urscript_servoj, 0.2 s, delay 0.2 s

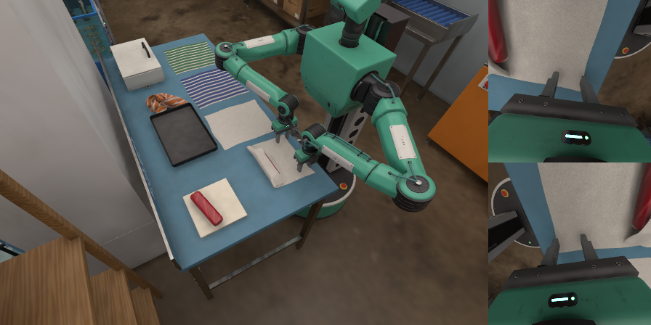R joints 91 10 -101 121 -95 80 21, 358 49 25, 0 0 -100, 100 1 0, 43. L joints 85 62 -98 141 79 -84 -11, 364 236 23, 0 0 -100, -100 1 0, 44. Torso joints 537. Base. Camera 909 715 967, -27 -53 -80, -88 47 -1
servoj([1.5882, 0.1724, -1.7674, 2.1033, -1.6543, 1.3955, 0.3604]) # right
rq_move(155) # right
servoj([1.4831, 1.0798, -1.7135, 2.4538, 1.3726, -1.4613, -0.1894]) # left
rq_move(154) # left
set_torso([0.537])
set_base([0.000, 0.000, 0.0000])

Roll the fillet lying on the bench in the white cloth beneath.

servoj([1.5723, 0.1694, -1.7850, 2.0935, -1.6769, 1.3851, 0.3576]) # right
servoj([1.4560, 1.0785, -1.7280, 2.4465, 1.3348, -1.4458, -0.1903]) # left
set_base([0.000, 0.000, 0.0001])
